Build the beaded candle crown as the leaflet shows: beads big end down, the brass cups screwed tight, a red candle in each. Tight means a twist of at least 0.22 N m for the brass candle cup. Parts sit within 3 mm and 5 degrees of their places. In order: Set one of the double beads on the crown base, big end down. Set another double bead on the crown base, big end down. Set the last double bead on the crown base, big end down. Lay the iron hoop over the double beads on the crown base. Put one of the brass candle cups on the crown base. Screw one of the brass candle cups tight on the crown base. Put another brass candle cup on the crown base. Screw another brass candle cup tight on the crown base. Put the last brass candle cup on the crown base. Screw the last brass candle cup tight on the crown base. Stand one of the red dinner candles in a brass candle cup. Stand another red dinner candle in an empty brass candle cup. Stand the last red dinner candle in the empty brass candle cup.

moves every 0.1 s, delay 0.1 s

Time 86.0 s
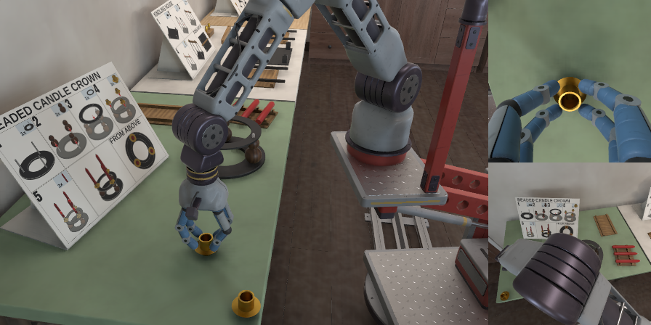C531 R480649428500600500401500516020t518482646i518518647m482518647r482484647e533522473

Rt500505500i500495500m500495500r500506500
Rt500505500i500495500m500495500r500506500
Rt500505500i500494500m500495500r500506500
Rt500505500i500494500m500495500r500501499
Rt500505500i500494500m500494500r500500499
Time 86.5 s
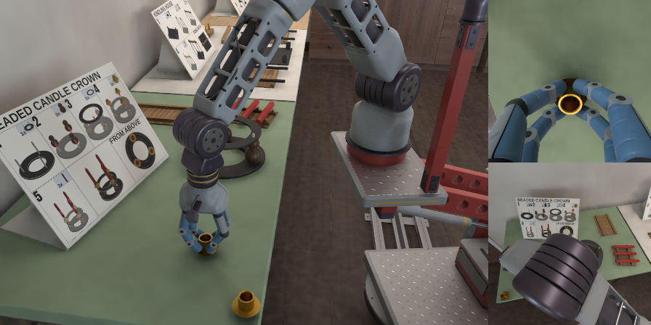C531 R480649428500600500401500516005t518490647i518511647m482511647r482490647e533522473

Rt500505500i500500499m500494499
Rt500503500i500497499m500496499r500501500
Rt500503498i500492497m500494497r500507498
R500498500t500504498i500490497m500493497r500509497
R500489501t500504498m500493497
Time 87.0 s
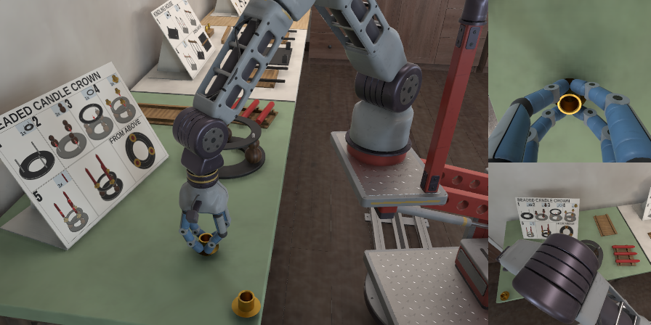C531 R480649428500600500401500516000t519492647i518508647m482508647r482491647e533522473

R501477504500499500500i500493497
R504469516500492500500
R507466529500483500500
R508468535500472500500
R508472533500464500500
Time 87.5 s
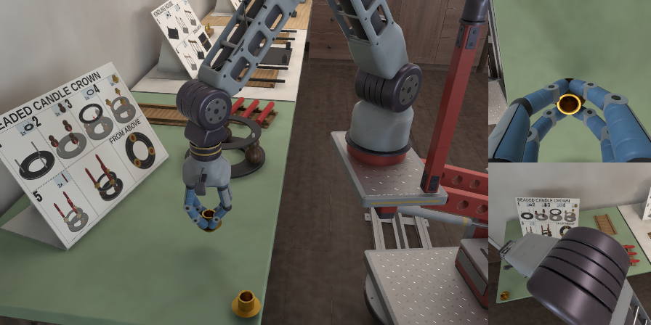C531 R482635438500600500400500494000t519493647i518507647m482508647r482491647e540512483

R508478529501463499500
R507482523501467499500
R504490514501479500500
hold
hold
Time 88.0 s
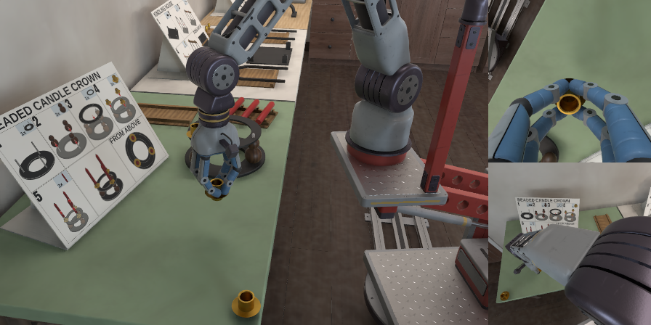C531 R485628448500600500413500451000t519493647i518507647m482508647r482491647e546507490

hold
R503492511500484500500
R507486523500467500500
R510482531500458500500
R510485532501456499500
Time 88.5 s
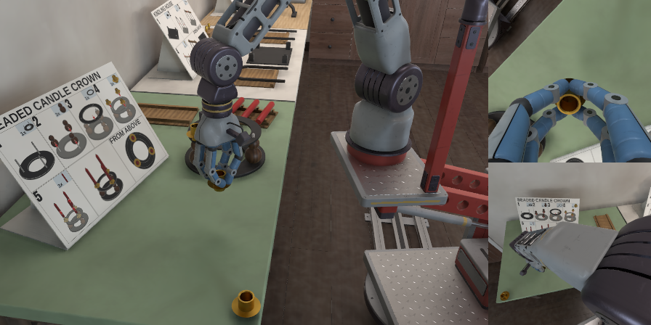C531 R487624455500600500436500423000t519493647i518507647m482508647r482491647e550503496

R511485534501455500500
R512488535501454500500
R512490535500455500500
R511493535501455499500
R511495535501456500500
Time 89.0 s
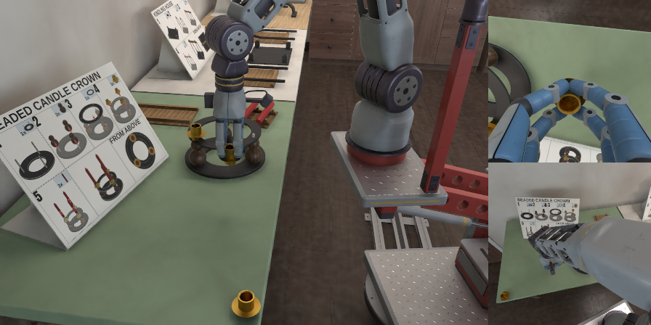C531 R492618471500600499502499400000t519493647i518507647m482508647r482491647e558498504

R511497535501456500500
R511498535501456500500
R511499534501457500500
R511501534501457500500
R511502536501458499500
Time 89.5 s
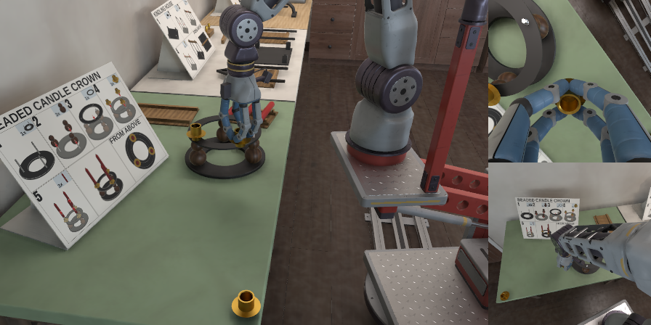C531 R498617490500600500576500435000t519493647i518507647m482508647r482491647e568495514

R512504540501460499500
R513504543500465500500
R512505540500476500500
R509503531501488500500
R504502517501495500500
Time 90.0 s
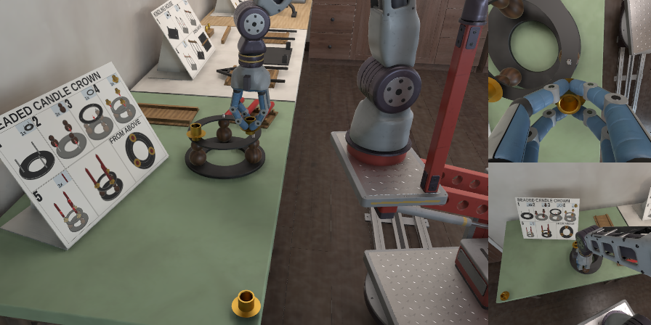C531 R503620509500600499598500479000t519493647i518507647m482508647r482491647e572493518

R502500506
hold
R500499500
R500500501
R501505507
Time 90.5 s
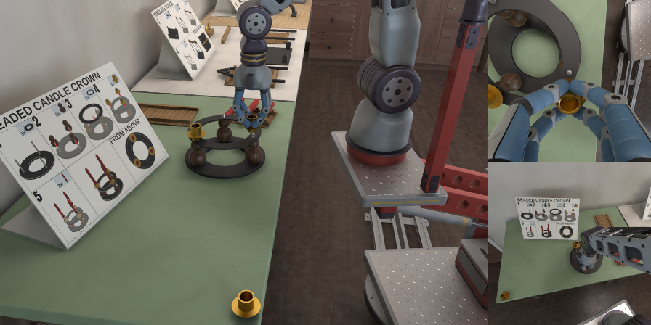C531 R504620511500600500598500481000t519493647i518507647m482508647r482491647e574493519

R503510513
R503512514
R503511510500500501500
R501510505
R500508502500504501500
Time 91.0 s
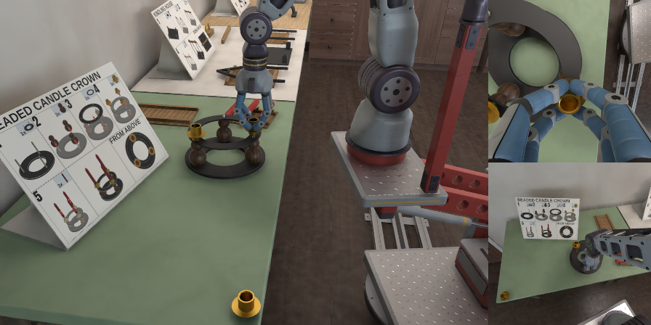C531 R505625517499600500598501481000t519493647i518507647m482508647r482491647e571494520

R499504500501523500500
R500501500501545500500
R499501499500557500500
R499500499500559500500
R499500500500560500500
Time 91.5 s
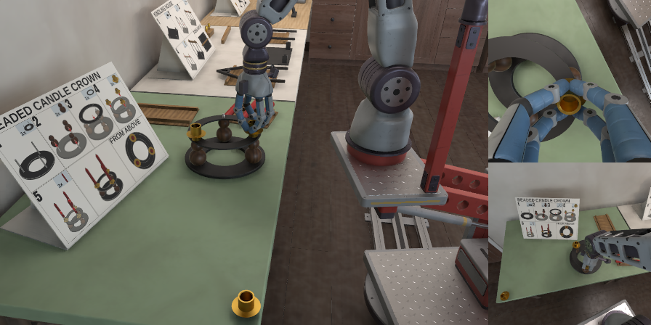C531 R505626516500600501561501421000t519493647i518507646m482508647r482492646e569494520

R499500500500560500500
R498500500500560500500
R498500500500560500500
R498500500500560500500
R498500501500559500500
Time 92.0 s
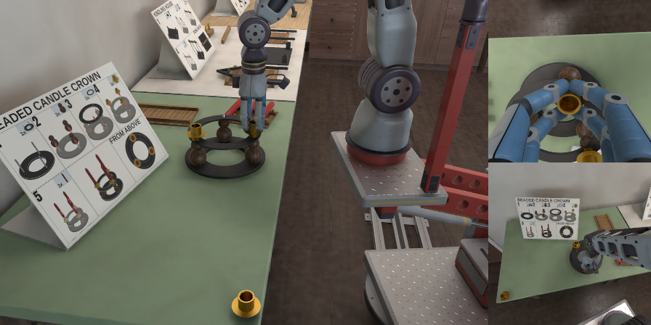C531 R505626516501600501462501408000t519492647i518507646m482508646r482492646e568494520

R498500501500559500500
R498500501500560500500
R498500501500560501500
R498500502500560501500
R499500502500560500500
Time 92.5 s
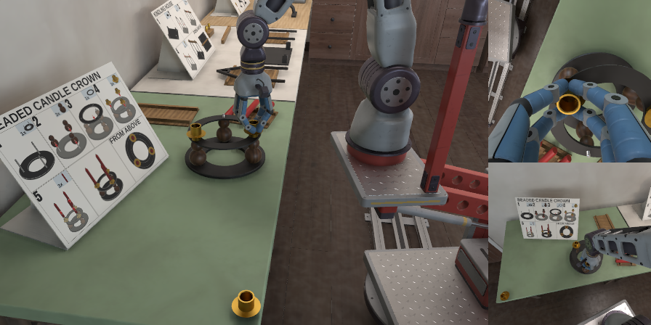C531 R505626517502600500401501486000t519492647i518506646m482507646r482492646e568494520

R499500502500560500500
R499500502500559500500
R500500502500559500500
R500500502500560500500
R501500501501560500500
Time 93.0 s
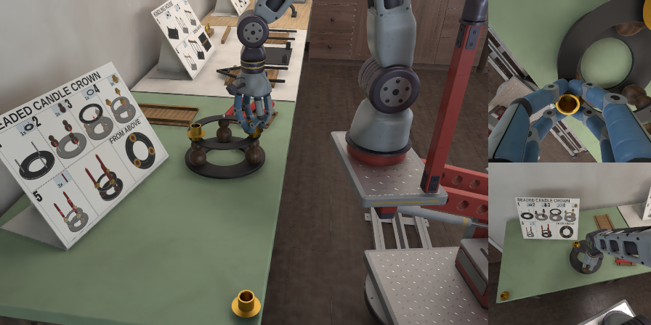C531 R505627517501600498438502579000t519492647i518505646m482507646r482491646e568494520

R501500501501560500500
R501500501500560500500
R501500501500560500500
R500500500500560500500
R500500500500559500500
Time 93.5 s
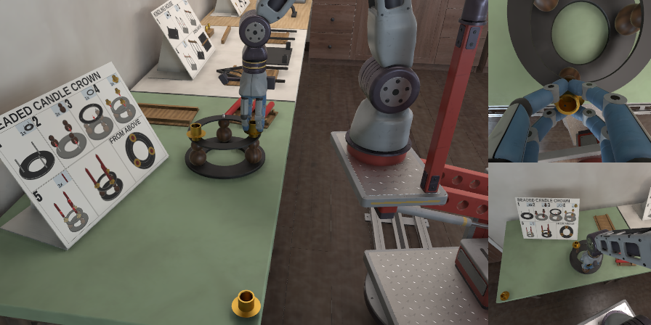C531 R505627517500600499538501593000t519492647i518505646m482507646r482491646e569494520

R500500500500559500500
R500500500500560500500t499505498i500494498m500494498
R500500500501556500500
R500500500501537500500r500507497
hold
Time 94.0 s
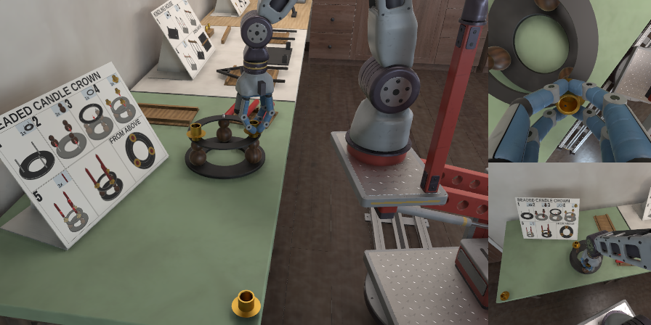C531 R505627517499600500597501525000t519493647i518505646m482507647r482492646e569494520

R499500500500503500500
hold
Rm500493497
Rt499504498i500495497m500494497
R499501501500498500500t499498499i500502499m500501499r500499499
R499501501500495500500t499486500i500515500m500513500r500487500
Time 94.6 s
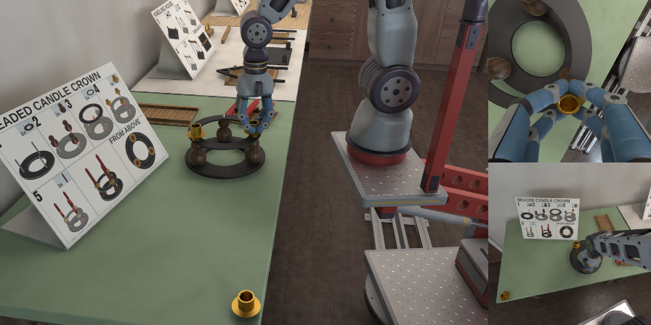C531 R505627517499600500597501523000t519492646i518506646m482508646r482492646e569494520

R499500501500490499500t499478501i500523501m500521501r500479501
R499500500500483499500t500481500i500522501m500521500r500479501
R499500500500467499500i500513500m500513500r500487500
R499500500500452500500m500505500r500495500
R500500500500443500500
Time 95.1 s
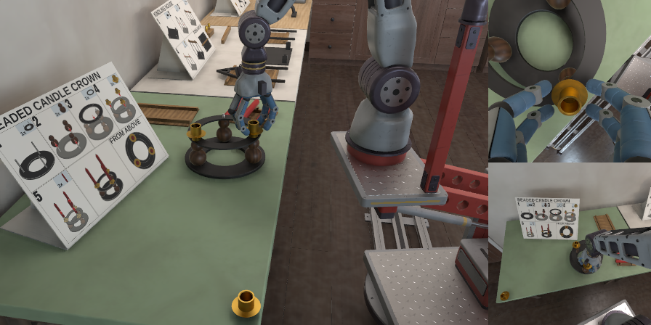C531 R505627517501600500583500555044t519470646i518530647m482530647r482470647e568494520

R500500500500441500500
R500500500500441500500
R500500500500442500500
R500501500499442500500
R500501500499441500500
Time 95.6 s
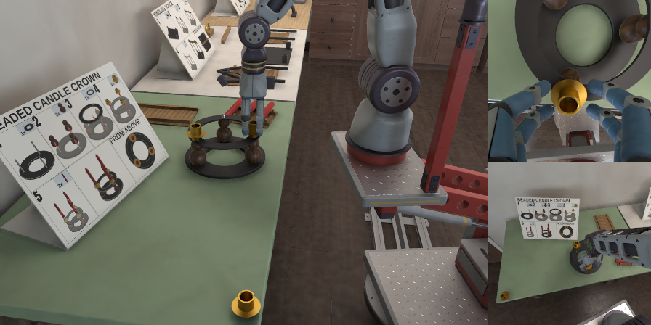C531 R505627517501600500496500600045t519469646i518531646m482531647r482469647e568494520

R500500500500441500500
R500500500500441500500
R500500500500442500500
R500501500500442500500
R500500500500441500500
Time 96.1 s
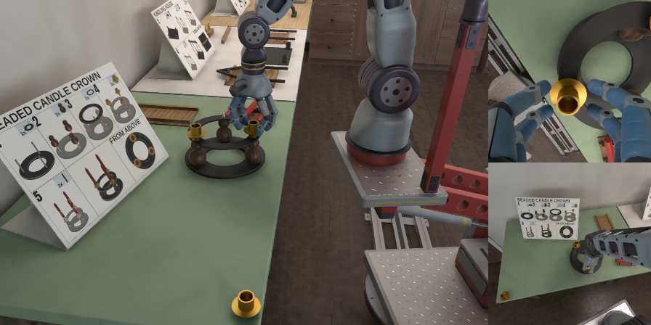C531 R505627517501600500408501539045t519469646i518531646m482531647r482469647e568494520

R500501500500441500500
R500500500499441500500
R500500500500442500500
R500500500500442500500
R500501500500441500500
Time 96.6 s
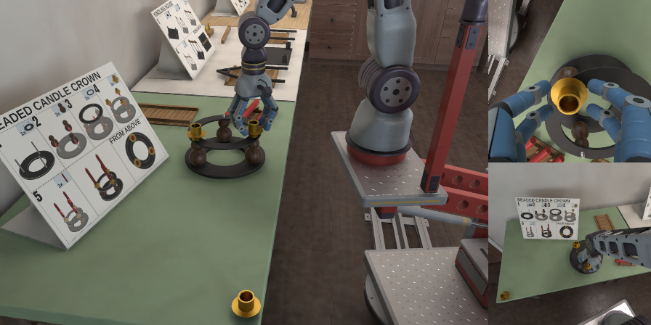C531 R505627517500600500414500450045t519469646i518531646m482531647r482469647e568494520

R500501500500441500500
R500501500500441500500
R500500500500442500500
R500501500500442500500
R500501500500441500500
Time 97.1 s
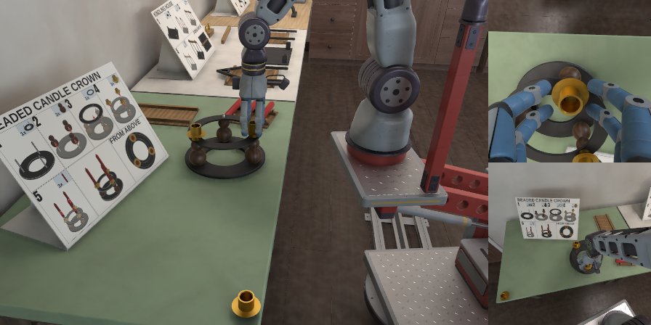C531 R505628517500600500509500400045t519469646i518531646m482531647r482469647e568494520

R500501500500441500500
R500500500500441500500
R500500500500442500500
R500501500500442500500
R500501500500445500500
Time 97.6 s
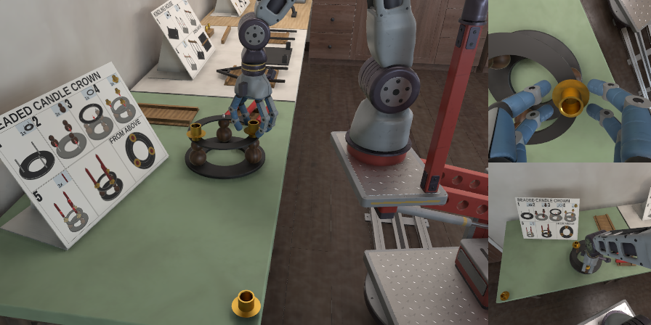C531 R505628517501600500590499456045t519469646i518531646m482531647r482469647e567494520

R501501500500464500500
R501500500500485500500
R500500500
hold
Rt500501500i500499500m500498500r500502500
R500500500500501500500t500504500i500495500m500495500r500505500
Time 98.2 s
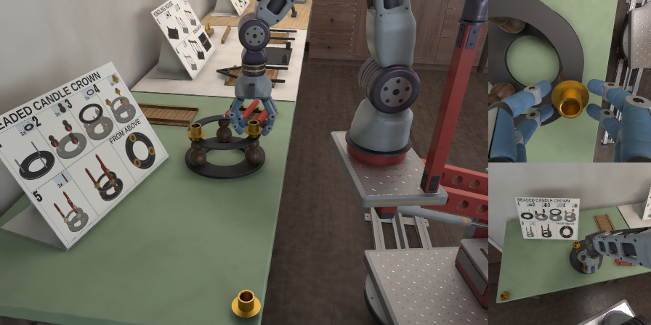C531 R505628517501600500599499487045t519469646i518531646m482531647r482469647e567494520

R500500500500503500500m500494500r500505500
R500500500500504500500t500504500i500495500m500494500r500505500
R500500500500507500500t500504501i500495501m500499500r500505500
R500500500500515500500t500504500i500495500r500505500
R500500500500525500500t500505500i500500499r500500499
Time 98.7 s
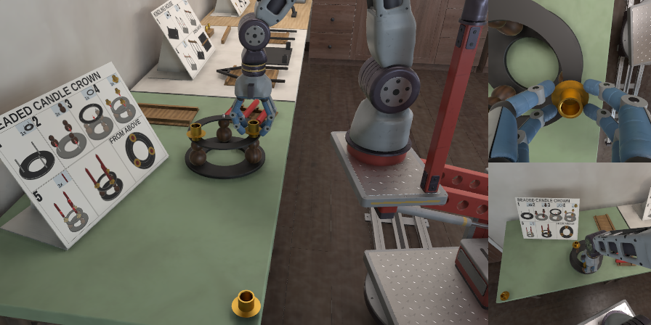C531 R505628517501600500598499479033t519475647i518525647m482527647r482475647e567494520

R500501500500540500500t500505500i500501500r500499500
R500501500500553500500t500505500i500502500
R500501500500560500500t500502499i500495499m500494498r500506499
R500501499500562500500t500504498i500490498m500489497r500511497
R500501499500563500500t500505498i500489498m500489497r500511497
